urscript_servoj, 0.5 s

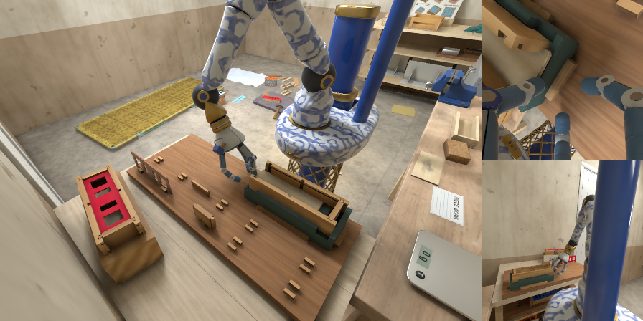R joints 32 31 12 117 34 52 43, 437 -10 67, -1 58 -82, 0 -82 -58, 46, tips 0 -31 147, 27 16 146, -27 15 147. Torso joints 534. Base. Camera 824 308 544, -57 -50 -65, -65 76 -1
servoj([0.5651, 0.5444, 0.2136, 2.0339, 0.5885, 0.9126, 0.7560])
rq_move(173)
set_thumb([0.000, -0.031, 0.147])
set_index([0.027, 0.016, 0.146])
set_middle([-0.027, 0.015, 0.147])
set_torso([0.534])
set_base([0.000, 0.000, 0.0000])

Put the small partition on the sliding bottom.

servoj([0.5493, 0.5388, 0.2225, 2.0456, 0.6005, 0.8969, 0.7661])
set_thumb([0.000, -0.030, 0.147])
set_middle([-0.026, 0.015, 0.147])
